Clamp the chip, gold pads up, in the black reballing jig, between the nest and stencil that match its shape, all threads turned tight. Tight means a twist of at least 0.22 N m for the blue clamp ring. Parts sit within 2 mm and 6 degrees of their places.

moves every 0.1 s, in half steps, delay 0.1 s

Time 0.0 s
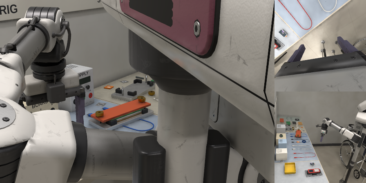C519 R455580425499600507585498552110e459539332

hold
B502499502
B506495506
B511490511
B517484517
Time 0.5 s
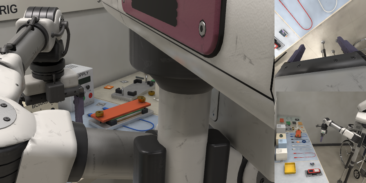C519 R455580426498600507585497553110e460539333

B524479523
B530474528
B534471533
B538467537
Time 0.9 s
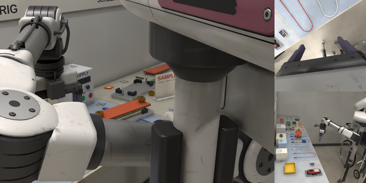C519 R453580433498600507579498561110e465539340

B542464541
B546462544
B549460547
B550458548
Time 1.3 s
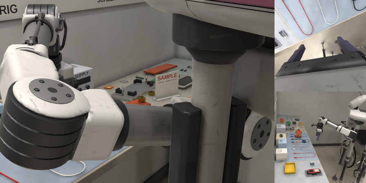C519 R449580441497600507572497569110e473539350

B551457549
B551458549
B551458549
B549459548
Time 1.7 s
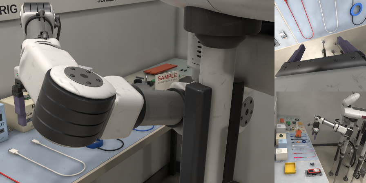C519 R443580450496600506562497579110e479539364

B547461546
B544463543
B541465539
B537469535
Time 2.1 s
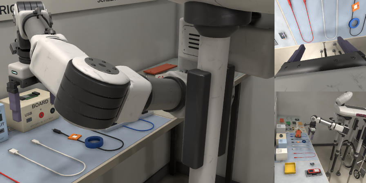C519 R436580457495600506551497586110e483539376

B532473531
B527477526
B521481521
B515486515
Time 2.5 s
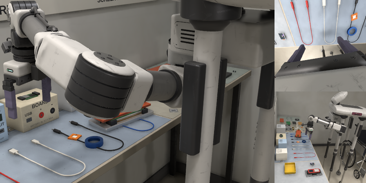C519 R432580461495600505544498590110e485539384

B509492510
B504496504
B500498502
B499496502
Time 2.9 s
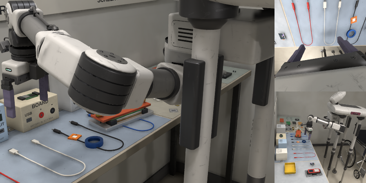C519 R431580461495600505543498590110e486539386

B498492504
B498488505
B497484507
B497481509
